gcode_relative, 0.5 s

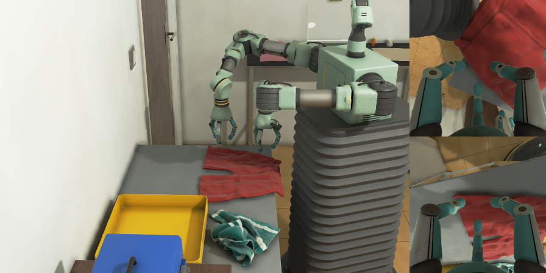R 447 -300 868, 1 3 -100, -48 88 2, 54, tips 0 -35 146, 31 18 146, -30 17 146. L 301 -175 868, 2 3 -100, 71 71 3, 54, tips 0 34 146, 30 -18 146, -31 -18 146. Base. Camera 1017 1650 1891, -22 -87 -45, -97 26 -2

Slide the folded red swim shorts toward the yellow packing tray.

T1 G91 G1 X1.4 Y-4.9 Z-8.1 A0.2 B0.3 C-0.4 S53.9
T2 G91 G1 X-3.7 Y-11.1 Z-8.0 A0.0 B-0.1 C-0.8 S54.1
